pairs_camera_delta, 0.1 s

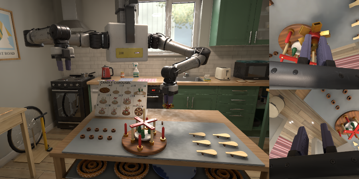R -360 -110 799, 2 97 23, 67 -18 72, 28. L 204 71 938, 2 97 23, 72 15 -68, 15. Base. Camera 1360, -1 -97 -23

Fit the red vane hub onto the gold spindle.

R: position x=+0 y=+0 z=+0 | L: position x=-47 y=-17 z=-39 rotation rx=+0.0 ry=+0.0 rz=+0.1 grip=-7 | base forward=+0 left=+0 turn_left=+0.0
